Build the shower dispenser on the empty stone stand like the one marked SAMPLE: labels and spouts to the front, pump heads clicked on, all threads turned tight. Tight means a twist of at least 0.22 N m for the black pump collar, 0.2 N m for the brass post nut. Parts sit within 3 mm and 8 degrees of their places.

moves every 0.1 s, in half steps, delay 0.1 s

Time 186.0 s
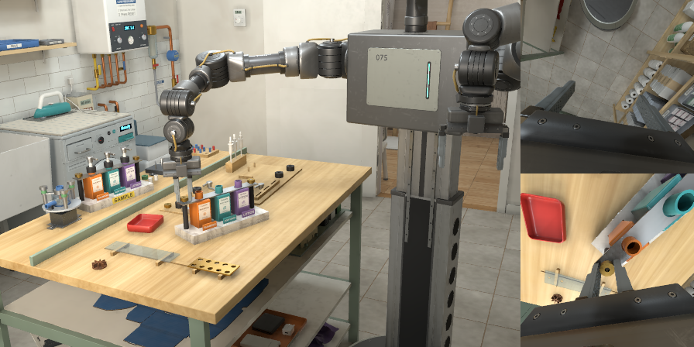C518 R441650652500600500600500501024e463560703 L616599551500600500597500476110e674511542

R501502498500630500500e502500501
R501502498500626500500e499498497
R501502498500624500500
R501502498500608500500
R501502498500586500510
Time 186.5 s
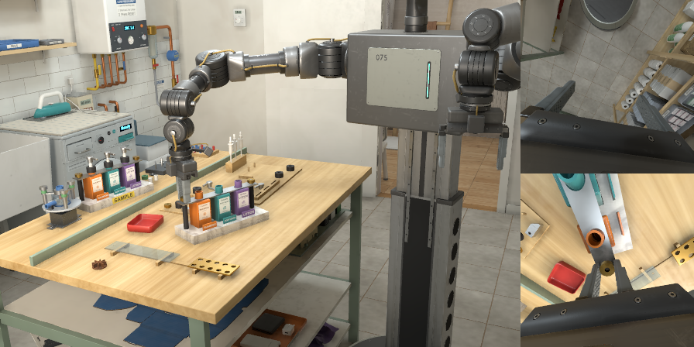C518 R441650652500600500547500412024e463559703 L616599551500600500597500476110e674511542

R501502498500550500500
hold
hold
R500500500500492500500e502490501
R500496500500452500500
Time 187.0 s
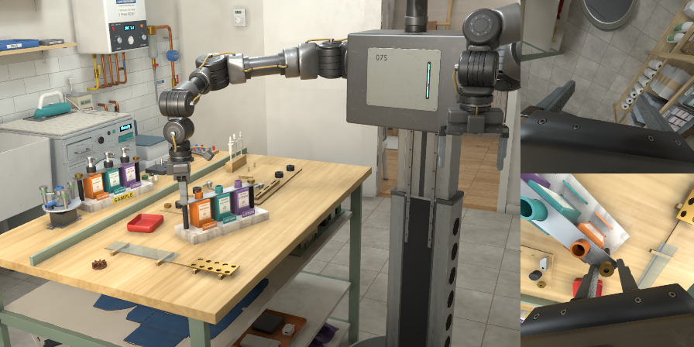C518 R441651652500600500509500400034e463561704 L616599551500600500597500476110e674511542

R500494500500406500500
R502494501500380500500
R502498501500374500500
R500498500500372500500e500480496
R500500500500372500500
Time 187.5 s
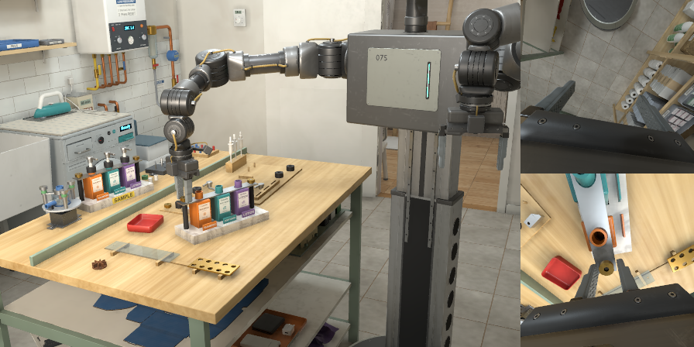C518 R441650652500600500573500432034e463558703 L616599551500600500597500476110e674511542

R500498500500372500500
R500500500500372500500
R500500500500372500500e499484495
R500500500500374500500
R500498500500374500500
